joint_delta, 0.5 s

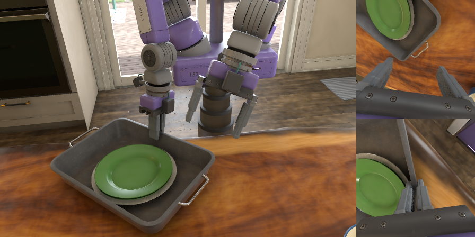R joints 1 35 -14 123 -60 19 -4, 409 -270 57, 12 -12 -99, -73 66 -17, 11. L joints -25 61 1 61 -4 43 14, 600 -149 204, 25 -40 -88, 24 91 -34, 94. Torso joints 210. Camera 1096 -264 550, -83 7 -55, 11 99 -5

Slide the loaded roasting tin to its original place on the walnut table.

R585528579385578568378497 L500501500498500501500500
